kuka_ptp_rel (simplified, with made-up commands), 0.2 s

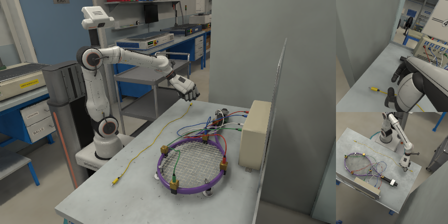R joints -64 -8 118 -53 53 80, 364 447 65, 0 30 -95, 100 -2 -1, 9, tips 24 45 154, 25 88 157, 8 62 105, -14 57 93, -30 55 84. Torso joints 288. Base. Camera 870 -755 619, -43 79 -44, 89 46 -5

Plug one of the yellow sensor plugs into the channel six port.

PTP_REL {A1 -0.60, A2 1.69, A3 1.46, A4 -0.66, A5 -4.59, A6 2.04}
GRIP(8.6)
